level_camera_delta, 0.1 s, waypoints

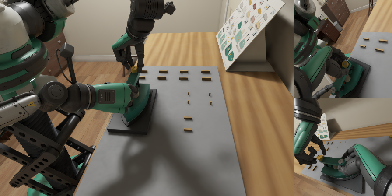R -86 322 469, 15 58 80, 98 -1 -18, 13, tips 15 27 124, 15 64 125, 7 45 63, -10 43 56, -22 42 51. L -68 298 574, 1 100 1, 70 0 -71, 32, tips 14 -23 124, 24 -70 125, 6 -71 125, -10 -40 59, -22 -41 54. Base. Camera 442, -5 60 80, 100 9 0

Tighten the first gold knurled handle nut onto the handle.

R500499500500500500487t501520494i503482494m500500500r500499501l500500500 L499500500500492500501t500500500i500499500m500499500r500500502l501501504 B501499499
